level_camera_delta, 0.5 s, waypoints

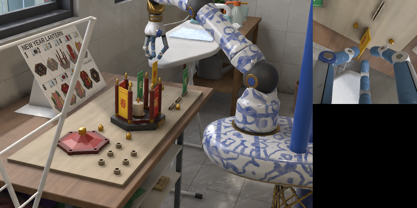R 7 514 1901, 0 100 -1, -94 1 34, 24, tips 0 -20 146, 17 10 146, -17 10 146. Base. Camera 671, 1 36 93, 100 -3 0

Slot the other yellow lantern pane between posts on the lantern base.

R500506504501501500501t500500500i500500500m500500500
